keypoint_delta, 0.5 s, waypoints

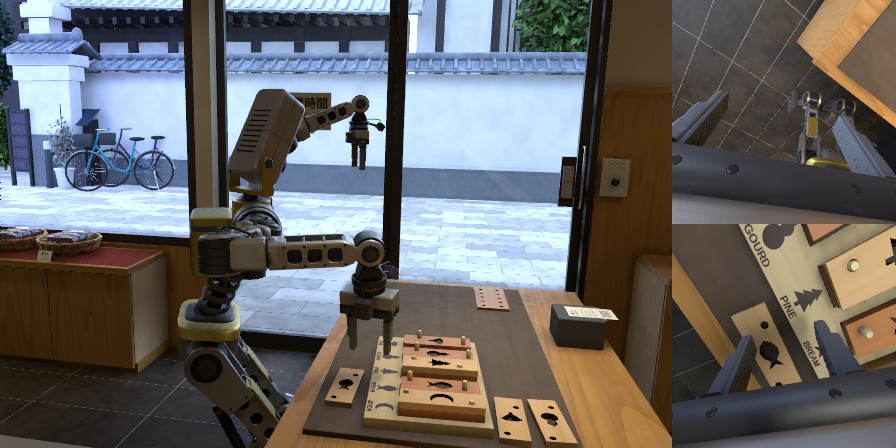R 77 468 1139, 5 99 10, 93 0 -38, 62. L 81 183 2074, 0 100 0, 19 0 -98, 110. Base. Camera 1403, 0 19 98, 100 -2 0

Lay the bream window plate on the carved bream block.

R456499481485502463494503490 L500500500500500500500500500
